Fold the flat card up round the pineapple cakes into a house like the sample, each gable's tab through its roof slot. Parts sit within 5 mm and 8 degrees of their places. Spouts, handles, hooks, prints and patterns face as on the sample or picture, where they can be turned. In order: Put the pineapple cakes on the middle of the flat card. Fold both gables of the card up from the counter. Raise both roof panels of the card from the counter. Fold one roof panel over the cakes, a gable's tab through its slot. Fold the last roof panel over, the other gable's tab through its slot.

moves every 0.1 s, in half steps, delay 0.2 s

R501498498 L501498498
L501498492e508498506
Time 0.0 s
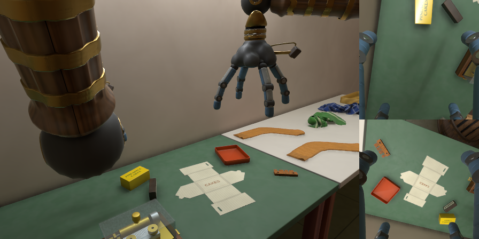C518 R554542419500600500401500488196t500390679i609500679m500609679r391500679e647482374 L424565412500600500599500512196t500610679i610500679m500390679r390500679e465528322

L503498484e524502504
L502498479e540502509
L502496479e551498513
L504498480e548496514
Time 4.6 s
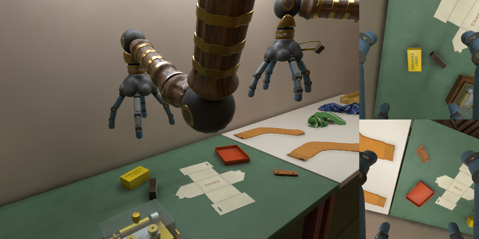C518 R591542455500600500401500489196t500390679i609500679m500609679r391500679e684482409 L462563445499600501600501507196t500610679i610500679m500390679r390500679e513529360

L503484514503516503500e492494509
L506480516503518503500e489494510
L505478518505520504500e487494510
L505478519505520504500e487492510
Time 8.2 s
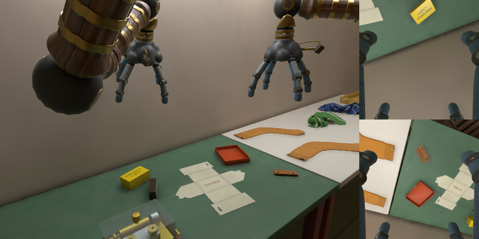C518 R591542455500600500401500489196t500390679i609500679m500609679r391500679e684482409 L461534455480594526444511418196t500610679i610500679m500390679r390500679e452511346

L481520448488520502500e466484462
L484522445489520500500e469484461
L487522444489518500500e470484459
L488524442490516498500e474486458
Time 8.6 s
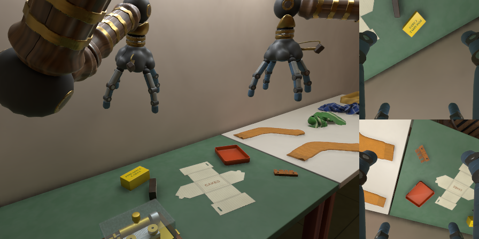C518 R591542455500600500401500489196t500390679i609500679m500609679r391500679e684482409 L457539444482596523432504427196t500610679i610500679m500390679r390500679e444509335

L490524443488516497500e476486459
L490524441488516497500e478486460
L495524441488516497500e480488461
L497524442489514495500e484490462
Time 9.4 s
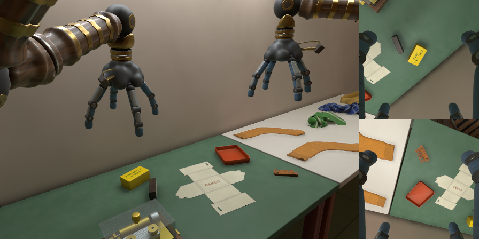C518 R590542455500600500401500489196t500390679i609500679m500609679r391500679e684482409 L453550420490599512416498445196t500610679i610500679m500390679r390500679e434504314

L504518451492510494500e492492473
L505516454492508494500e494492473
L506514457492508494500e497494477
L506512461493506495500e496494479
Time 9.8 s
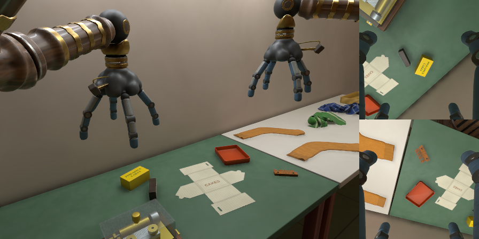C518 R591542455500600500401500489196t500390679i609500679m500609679r391500679e684482409 L453555409494600507412498452196t500610679i610500679m500390679r390500679e433502305

L506510466495506496500e496494483
L505508467495506496500e497496486
L506508472495504496500e498496488
L506506476496502498500
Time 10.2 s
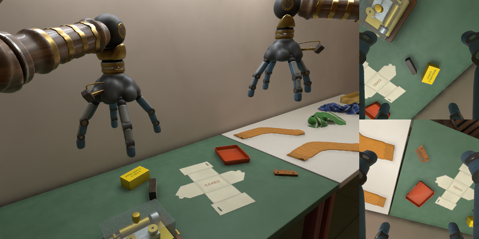C518 R591542455500600500401500489196t500390679i609500679m500609679r391500679e684482409 L455558401498600503410499457196t500610679i610500679m500390679r390500679e432501298

L506504481496502498500
L506502485
L504502491498502499500
L502500494
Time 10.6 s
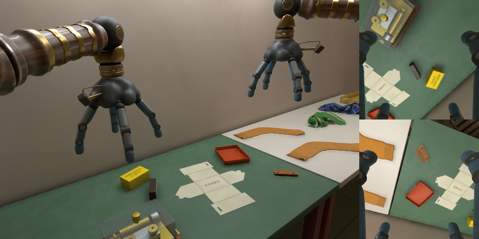C518 R591542455500600500401500489196t500390679i609500679m500609679r391500679e684482409 L455560396500600500409500459196t500610679i610500679m500390679r390500679e432500295

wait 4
L503498499
L504496500
hold
hold
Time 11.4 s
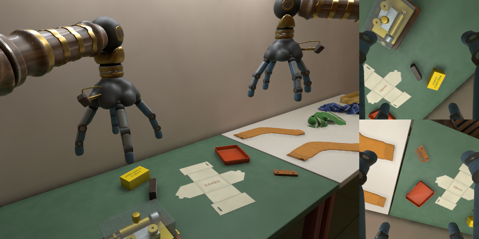C518 R591542455500600500401500489196t500390679i609500679m500609679r391500679e684482409 L456560395500600500409500460196t500610679i610500679m500390679r390500679e432500294

hold
Rt500507503i497500502m500497502r503500502
Rt500540512i482501507m500482507r518501507
Rt500579509i455503512m499455512r545502512
Rt500607491i429505508m499429509r571503509
Rt500601469i446504505m499446505r554503505
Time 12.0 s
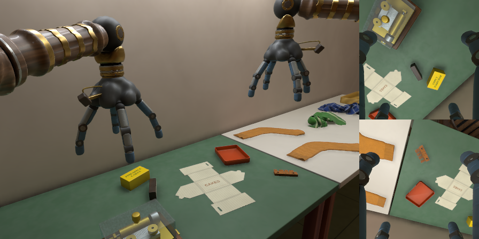C518 R591542455500600500401500489185t500401684i606500681m500606681r394500681e684482409 L456560396500600500409500460196t500610679i610500679m500390679r390500679e432500294

Rt500562471m500468500r532502500
Ri491501500r511501499
Rt500505496i496500499m500496499r505500499
Rt500494505i489499491m500484489r516499489
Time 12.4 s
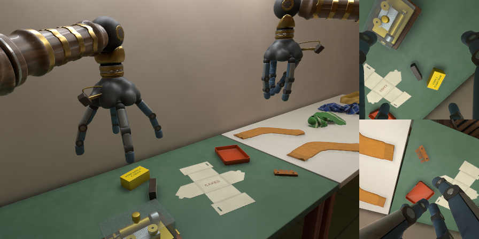C518 R590542455500600500401500489002t500521666i543505691m499542691r458503691e684482409 L456560396500600500409500460196t500610679i610500679m500390679r390500679e432500294

Rt500488509i489496471m501489470r511497470
Rt500482512i495495451m501493450r506497451
Rt500480513i504496455m501505451r491497453
Rt500475516i509498473m501499466r489499474
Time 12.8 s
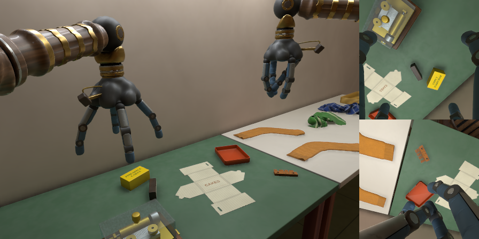C518 R591542455500600500401500489000t500523664i525503673m499531676r477502671e684482409 L456560396500600500409500460196t500610679i610500679m500390679r390500679e432500294

Rt500481511i506500491m500495479
Rt500496502i505500496m500502495r496500496
Rt500497502i503500496m500501495
R496516498499500502500t500496502i502500496 L502506505500502500500t500494500i494500500m500506500r506500500e490490513
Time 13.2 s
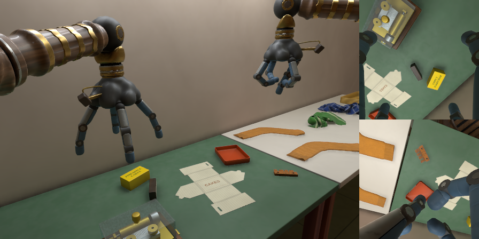C518 R591542455500600500401500489010t500504677i532500636m500533637r468500636e684482409 L456560396500600500409500460196t500610679i610500679m500390679r390500679e432500294

R486546498500500504500 L500518520500504500500t500489500i489500500m500511500r511500500e476474526
R475574498499498506500 L498526530500506500500t500489500i488500500m500512500r512500500e475474537
R470588500501498509500 L496528533501508498500t500491500i489500500m500511500r511500500e488488538
R468592499500498511500 L498530536503508499500t500494500i489500500m500511500r511500500
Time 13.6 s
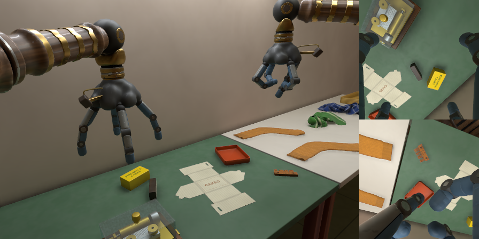C518 R588549454498600499401498488014t500500679i534500632m500534632r466500632e682487408 L455563398500600500408500461183t500601679i601500679m500399679r399500679e428496299

R468592497500498511500 L499532539502508501500t500495500i489500500m500511500r511500500
R468592497501498509500 L499532539502510501500t500495500i489500500m500511500r511500500
R468592499502498510500e470538485 L499534539502510501500t500493500i489500500m500511500r511500500
R466592498502498512500e470534485 L498534540502508501500t500492500i489500500m500511500r511500500
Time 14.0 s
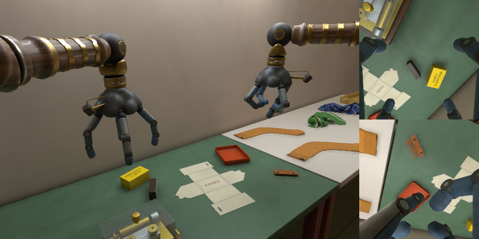C518 R581567455492600498401492487015t500500679i535500632m500534632r466500632e677494405 L454569406500600500406500467164t500594679i590500679m500410679r410500679e428496305

R468592499500498511500 L498534540502508501500t500491500i489500500m500511500r511500500
R468592497500498511500 L498534540502508501500t500491500i496500500m500505500r505500500e514514543
R468592499502498510500 L496536540502508501500t500491500i495500500m500505500r505500500e521520542
R472586499501500509500 L499534539502510501500t500491500e519514543
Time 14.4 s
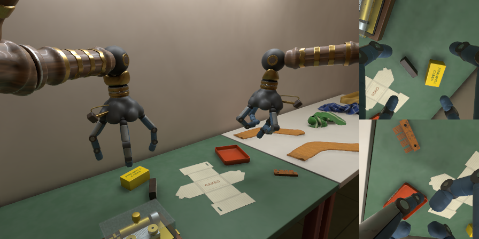C518 R573587455486599497402486486015t500500679i535500632m500534632r466500632e670502401 L453577415500600500404500473142t500584679i577500679m500423679r423500679e429497314

R484574497501500507500 L496532540502510501500t500501500i495500500m500505500r505500500
R493548497 L498534540502508501500t500494499i483500498m500516498r516500498
R499520497 L498534540502508501500t500497500i500500499m500500499r500500499
R502502501 L499534539502508501500t500491499i493500499m500507499r507500499
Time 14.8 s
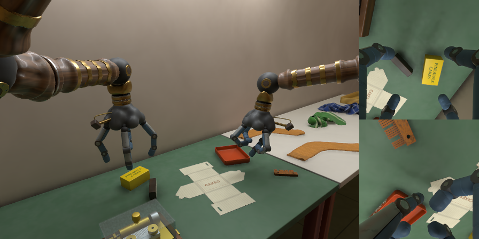C518 R567606455480598496403480485015t500500679i535500632m500534632r466500632e662508398 L452585424501600500402501480127t500575679i572500679m500428679r428500679e433500323

L499534539502508501500t500499500i508500501m500492501r492500501
L498534534502508501500i506500501
L498530525502506501500
L498528519502504501500i503500500
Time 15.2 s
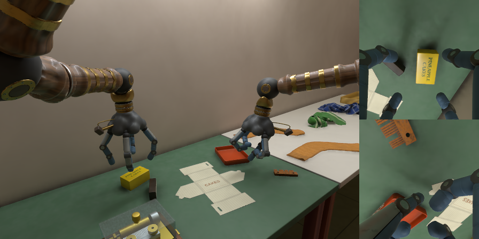C518 R567609455480598497403479485015t500500679i535500632m500534632r466500632e661509397 L451595435501600499401501487118t500570679i567500679m500433679r433500679e436501335

L500528515502504501500
L501522509
hold
hold
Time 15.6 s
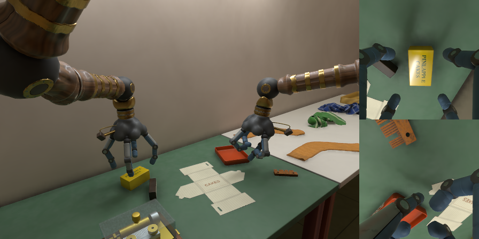C518 R566609455480598497403479485015t500500679i535500632m500534632r466500632e661509397 L450601439501600499400501491123t500571679i572500679m500429679r429500679e439502339

hold
L503498497
hold
R503496497
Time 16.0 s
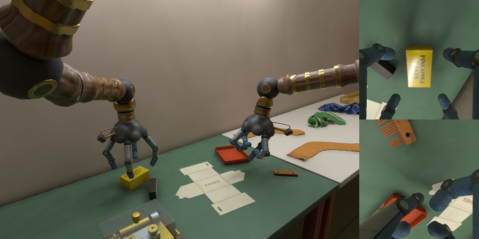C518 R567609455480598497403479485015t500500679i535500632m500534632r466500632e661509397 L450602439501600500400501491123t500571679i572500679m500429679r429500679e439502339

hold
R503498497
hold
hold
L503514499t500497500i497500500m500503500r503500500
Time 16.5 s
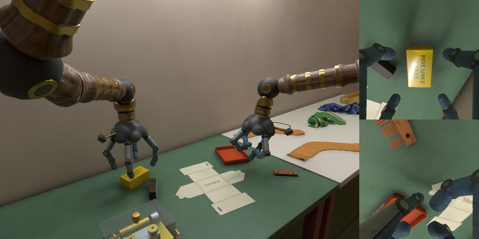C518 R567609455480598497403479485015t500500679i535500632m500534632r466500632e661509397 L450602439501600500400501491123t500571679i572500679m500429679r429500679e439502339

L503530499t500492500i492500500m500508500r508500500
L504538500t500488500i488500500m500512500r512500500
L503540499t500488500i488500500m500512500r512500500
L502540496t500488500i488500500m500512500r512500500
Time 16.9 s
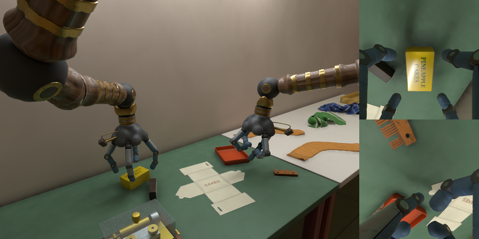C518 R567609455480598497403479485015t500500679i535500632m500534632r466500632e661509397 L450607439501600500400501491114t500566679i567500679m500433679r433500679e441503340

L502536496t500488500i488500500m500512500r512500500
L501522498t500499499i497500499m500503499r503500499
L503506499t500498499i495500498m500505498r505500498
Lt500496498i492501497m499508497r508500497
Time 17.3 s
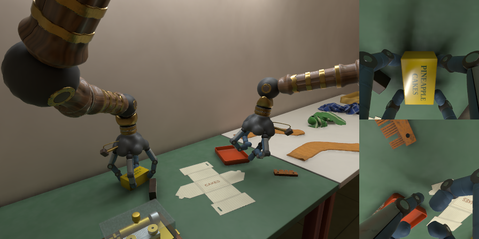C518 R567609455480598497403479485015t500500679i535500632m500534632r466500632e661509397 L450616439501600500400501491086t500552679i553500679m500447679r447500679e444506342

Lt500493499i490500498m499510498r509499498
Lt500492499i490500498m499510498r511499498
Lr510499498
Li492501498
Li492502498
Lm499509498
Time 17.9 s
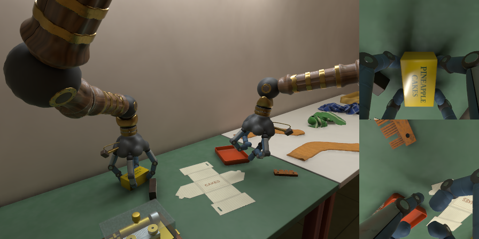C518 R567609455480598497403479485015t500500679i535500632m500534632r466500632e661509397 L450616440501600500400501491082t500551678i551499678m501450678r450501678e445507342

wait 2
L501484498e492490508
R503496499 L505470498
R503486499 L516450503502504501500
R503480497 L534434506500506500500r507497498
R503494497 L551424509499508502500t500495498i492504498m496506498r506495498
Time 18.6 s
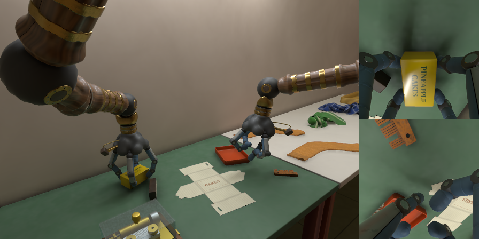C518 R567608455480598497403479485015t500500679i535500632m500534632r466500632e662509397 L451612440501600500400501491079t500550678i550498677m502451678r451502678e442505341

R503514499 L567428511500510500500
R501516498 L582450512498514499500i493506498r506494498
L595474508498516499500e514494539
L601488504500516500500
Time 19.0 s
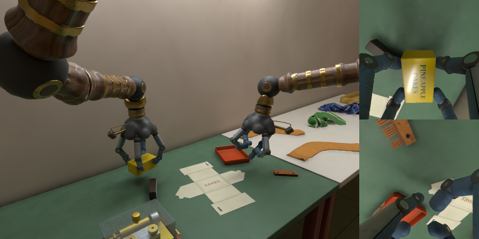C518 R567608455480598497403479485015t500500679i535500632m500534632r466500632e662509397 L461599442500600501400500497078t500549678i549497677m503452677r452503677e440502342

L602494501500516500500i493507499m494506499r505493499
L603498494500518500500
L601498487500518500500
L600496480501518498500i493508498m493507498
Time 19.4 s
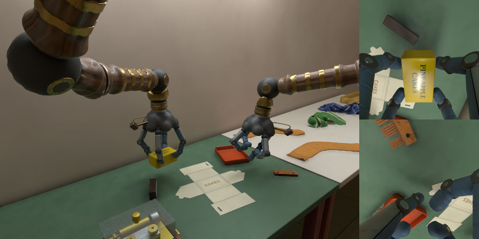C518 R567609455480598497403479485015t500500679i535500632m500534632r466500632e661510397 L482596444500600500400500509078t500549678i549497677m503452677r452502677e444503348

L600498476499518497500
L597504472498516499500e528510525
L596514470500516500500i493509498r506492499e531512524
L583534468501514498500
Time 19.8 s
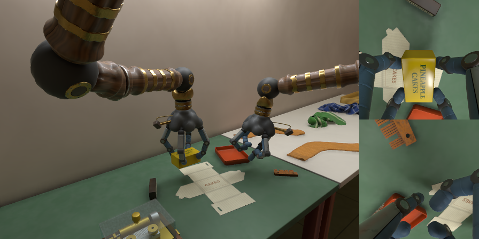C518 R567609455480598497403479485015t500500679i535500632m500534632r466500632e661510397 L503596440500600500403500523078t500549678i549498678m503452678r452502677e450506352

L571554467501512498500
L548560475500508500500m492506498r506492498
L526552485500506500500
L510530491
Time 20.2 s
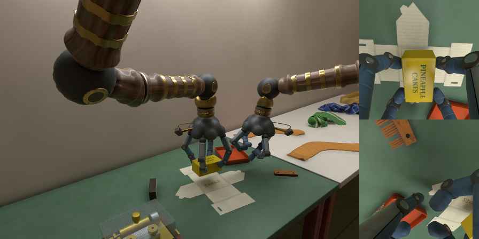C518 R567609455480598497403479485015t500500679i535500632m500534632r466500632e661510397 L522603434501600500406501533078t500549678i549498678m503452678r452502678e457510355

hold
L501498498
hold
L501498498
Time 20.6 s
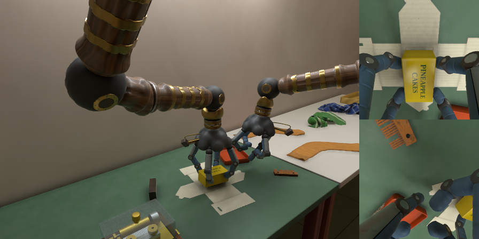C518 R567609455480598497403479485015t500500679i535500632m500534632r466500632e661510397 L525611432501600500407501536078t500549678i549498678m503452678r452502678e460513355

L496502498
L493510497
L495512496
L499510497
